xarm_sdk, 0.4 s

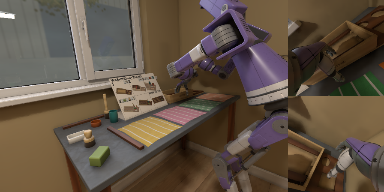R 594 -310 173, -1 0 -100, 99 -16 -1, 88, tips 15 -5 125, 21 98 125, 4 99 125, -12 99 122. L 510 -116 54, -1 0 -100, -100 5 0, 89, tips 15 5 124, 21 -99 125, 4 -99 125, -12 -99 122. Base. Camera -212 933 329, 75 -62 -21, -65 -76 -8
right.set_servo_cartesian([593.9, -310.4, 172.9, -179.6, 0.1, 80.9])
right.set_gripper_position(783)
right.move_thumb(14.9, -5.1, 124.6)
right.move_index(21.4, 98.2, 125.4)
right.move_middle(3.8, 98.5, 125.4)
right.move_ring(-12.4, 98.7, 121.7)
left.set_servo_cartesian([509.6, -116.3, 54.2, 179.7, -0.2, -93.1])
left.set_gripper_position(785)
left.move_thumb(14.8, 4.8, 124.2)
left.move_index(21.2, -98.7, 125.4)
left.move_middle(4.2, -98.8, 125.1)
left.move_ring(-12.5, -98.8, 121.7)
base.move(0.0, 0.0, 0.0)

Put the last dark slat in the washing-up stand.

right.set_gripper_position(779)
right.move_thumb(14.9, -4.4, 124.6)
right.move_index(21.4, 97.6, 125.4)
right.move_middle(3.9, 98.0, 125.2)
right.move_ring(-12.3, 98.5, 121.5)
left.set_servo_cartesian([518.0, -116.5, 90.4, 179.8, -0.1, -93.1])
left.set_gripper_position(778)
left.move_thumb(14.9, 4.5, 124.1)
left.move_index(21.1, -98.3, 125.4)
left.move_middle(4.2, -98.1, 125.1)
left.move_ring(-12.4, -98.8, 121.7)
base.move(0.0, 0.2, 0.0)
